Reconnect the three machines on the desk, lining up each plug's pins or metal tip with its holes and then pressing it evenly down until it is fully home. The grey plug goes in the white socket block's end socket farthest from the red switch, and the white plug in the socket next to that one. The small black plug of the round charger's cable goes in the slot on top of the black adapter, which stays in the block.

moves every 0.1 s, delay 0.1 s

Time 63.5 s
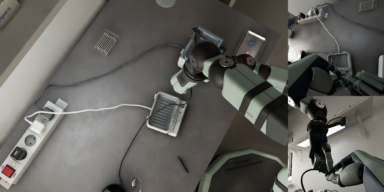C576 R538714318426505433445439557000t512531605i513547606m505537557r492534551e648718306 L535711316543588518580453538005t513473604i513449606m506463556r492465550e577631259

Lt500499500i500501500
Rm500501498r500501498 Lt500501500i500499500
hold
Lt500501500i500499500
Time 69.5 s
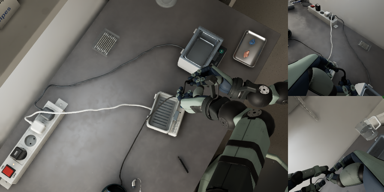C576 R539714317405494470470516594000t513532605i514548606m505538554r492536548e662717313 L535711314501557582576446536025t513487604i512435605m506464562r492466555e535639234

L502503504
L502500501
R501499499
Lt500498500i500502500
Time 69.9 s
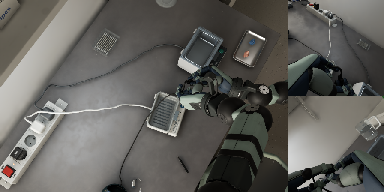C576 R539714317405494470470516594000t513532605i514548606m505538554r492536548e662717313 L535712315501557582576446536025t513487604i512435605m506463562r492466555e536639235

Lt500495500i500505500
Li500505500
Lt500495500i500506500
Lt500496500i500506500
Lt500496500i500506500
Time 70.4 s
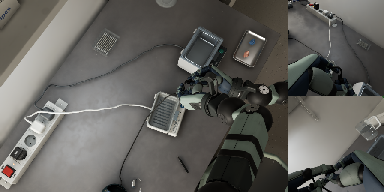C576 R539714317405494470470516594000t513532605i514548606m505538554r492536548e662717313 L535712315501557582576446536017t513482604i513440606m506464562r492466555e536639235

Lt500496500i500506500
Lt500496500i501506500
Lt500496500i501506500
Lt500496500i501507500
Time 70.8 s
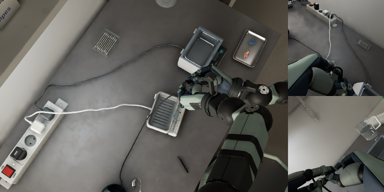C576 R539714317405494470470516594000t513532605i514548606m505538554r492536548e662717313 L535712315501557582576446536010t513478605i513447606m506464562r492466555e536639235

Lt500501500i501506500
Li501507500
Lt500496499i500505498
Lt501490498i501509497m500500499r500500499
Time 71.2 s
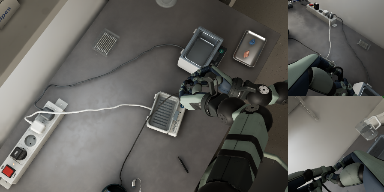C576 R539714317405494470470516594000t513532605i514548606m505538554r492536548e662717313 L535712315501557582576446536008t513478605i514452607m506464562r492466555e536639235

Lt501485497i502512495m500500497r500500497
Lt501485496i502513495
Lm500500497
Lm500500497r500500498
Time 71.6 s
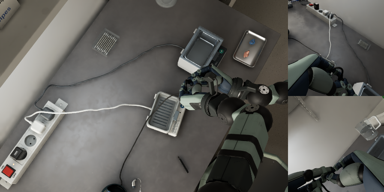C576 R539714317405494470470516594000t513532605i514548606m505538554r492536548e662717313 L535712315501557582576446536005t513476605i514453606m506463559r492466553e536639235

Lr500500498
hold
Lm500500497r500500498
Rt501507498i500493497
Rt500502499i500498499
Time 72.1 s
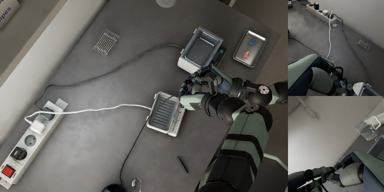C576 R539714317405494470470516594000t513532605i514547606m505538554r492536548e662717313 L535712315501557582576446536005t513476605i513453606m506463556r492466550e536639235

Rt500499500i500501500 Lm500500498r500499498
hold
Rt500499500i500501500
Ri500501500
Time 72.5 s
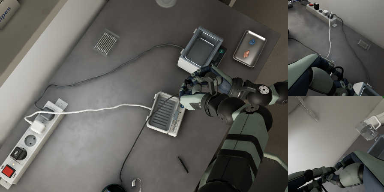C576 R539714317405494470470516594001t513529605i514549606m505538554r492536548e662717313 L535712315501557582576446536005t513476605i513453606m506463553r492465548e536639235

Rt500497500i500503500 Lm500499499r500499499
Rt500494500i499506500m500500502r500499502
Rt500492500i499508500r500499504
Rt500490499i499510499m500498504r500499504
Rm500499503r500499504
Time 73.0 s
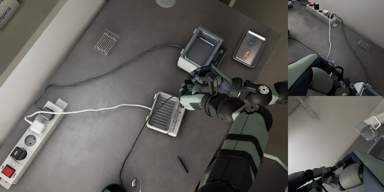C576 R539714317405494470470516594012t513522605i513557606m505537556r492535552e662717313 L535712315501557582576446536006t513476605i513453606m506462553r492464547e536639235

Ri500504500m500500502r500499503
Ri500501500m500500505
Rr500500502
Rr500500501
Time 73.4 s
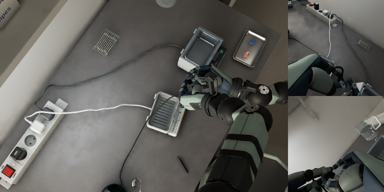C576 R539714317405494470470516594018t513518604i513561605m505536561r492534555e662717313 L535712315501557582576446536006t513476605i513453606m506462553r492464547e536639235

hold
R502499500
R509500502
R516500504t500501500
R520500504
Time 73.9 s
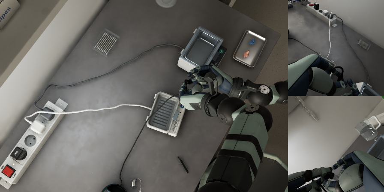C576 R541715317405494471470516594018t513517604i513561605m505536562r492534555e665717314 L535712315501557582576446536006t513476605i513453606m506462553r492464547e536639235

R520500504
R519501505e518504503
R518500505
R511500502
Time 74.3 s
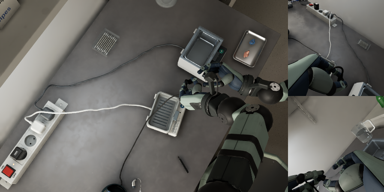C576 R549715320405494470470516594018t513518604i513561605m505536562r492534555e673718316 L535712315501557582576446536006t513476605i513453606m506462553r492464547e536639235

R505499500
hold
hold
R511498502 L479500497499497502500
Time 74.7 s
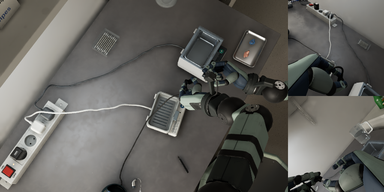C576 R551715320405494470470516594017t513518604i513561605m505536562r492534555e674717316 L535712315501557582576446536006t513476605i513453606m506462553r492464547e536639235

R522496505 L456502495497493505500
R525495507 L448503493497492506500
R525495507 L449503492497493506500
R526495507 L449503489497493506500
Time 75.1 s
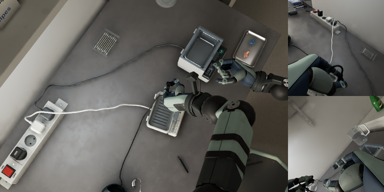C576 R559714323405494471470516594017t513518604i513561605m505536562r492534555e684716318 L516714313490560580576452545006t513476605i513453606m506462553r492464547e531643233

R526494506e525499500 L449503487498492506500e486513495
R526495506 L451503485498492506500e487513495
R524496506 L451504483497492506500e489512495
R515497504 L451503480497492506500
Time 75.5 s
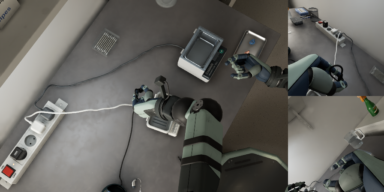C576 R570712326405494471470516594017t513518604i513561605m505536562r492534555e694715317 L493716307476562575574461555005t513476605i513453606m506462553r492464547e525649230

R506498501 L452503478497492506500
L453503477497493506500
L454503475498493505500
L456502473498492505500
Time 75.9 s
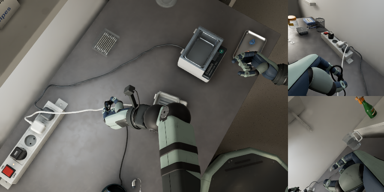C576 R572712327405494470470516594017t513518604i513561605m505536562r492534555e696714317 L472718297464563569570470565005t513476605i513453606m506462553r492464547e521653226

L456502471497492506500
L458503470497493506500
L458503468498493506500
L459504466498493505500e498503499
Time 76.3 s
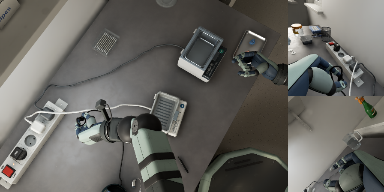C576 R572712327405494470470516594017t513518604i513561605m505536562r492534555e696715317 L452720284451562561564478573005t513476605i513453606m506462553r492464547e519658222

L461504465497493505500e503495508
L462502464497493505500e504494514
L462503463498493505500e503497517
L464503462498493505500e501501519
